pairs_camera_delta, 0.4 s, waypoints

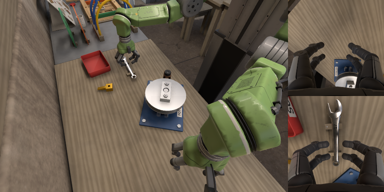R -95 -195 850, 0 60 80, 91 -34 25, 30, tips 18 -23 131, 18 23 131, -18 23 131, -18 -23 131. L 136 189 408, 0 60 80, -98 -14 11, 62, tips 18 39 147, 18 -39 146, -18 -39 146, -18 39 146. Base. Camera 1416, 0 -60 -80

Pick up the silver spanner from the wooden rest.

R: position x=-1 y=+27 z=+34 grip=+1 thumb thumb_x=+0 thumb_y=+0 thumb_z=+0 index index_x=+0 index_y=+0 index_z=+0 middle middle_x=+0 middle_y=+0 middle_z=+0 ring ring_x=+0 ring_y=+0 ring_z=+0 | L: position x=+0 y=+0 z=+0 grip=+1 thumb thumb_x=+0 thumb_y=+0 thumb_z=+0 index index_x=+0 index_y=+0 index_z=+0 middle middle_x=+0 middle_y=+0 middle_z=+0 ring ring_x=+0 ring_y=+0 ring_z=+0 | base forward=+0 left=+0 turn_left=+0.0
